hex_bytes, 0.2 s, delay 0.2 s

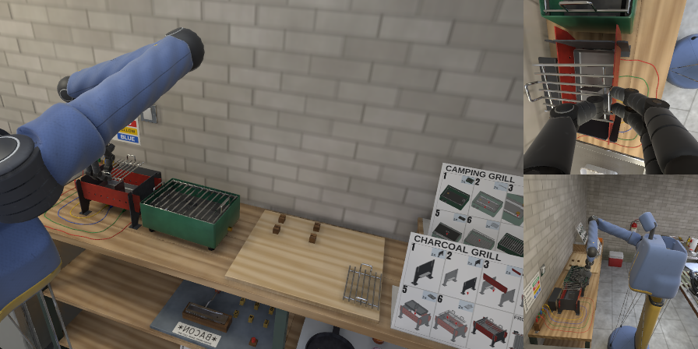R -568 707 1253, 8 97 23, -31 24 -92, 0, tips 0 -9 175, 15 8 177, -15 12 177. Base. Camera 932, 3 48 88, 100 -5 0

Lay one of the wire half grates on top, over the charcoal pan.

6B87F9844800800800FFA800800800800800800800800800800800800
